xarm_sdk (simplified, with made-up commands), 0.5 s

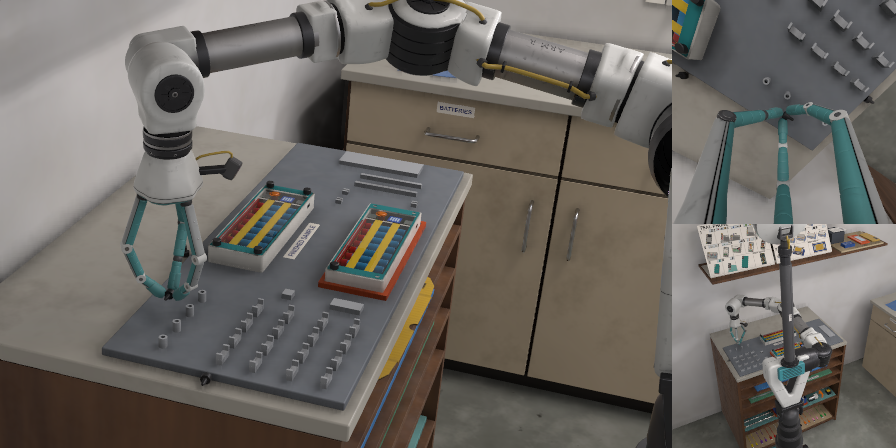R 680 51 52, 1 -6 -100, -13 99 -6, 9, tips 0 -9 198, 11 4 199, -11 4 199. Base. Camera 110 1169 757, 27 -86 -43, -94 -33 7
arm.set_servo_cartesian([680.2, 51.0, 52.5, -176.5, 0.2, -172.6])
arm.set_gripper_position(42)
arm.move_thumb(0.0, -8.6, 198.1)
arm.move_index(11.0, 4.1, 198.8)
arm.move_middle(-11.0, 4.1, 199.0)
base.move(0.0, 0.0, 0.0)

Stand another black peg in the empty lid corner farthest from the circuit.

arm.set_servo_cartesian([669.9, 23.0, 61.4, -141.6, 0.5, -138.3])
arm.set_gripper_position(63)
arm.move_thumb(0.0, -12.6, 200.0)
arm.move_index(10.9, 7.0, 199.6)
arm.move_middle(-10.9, 7.0, 199.9)
base.move(-0.1, -0.1, 0.0)
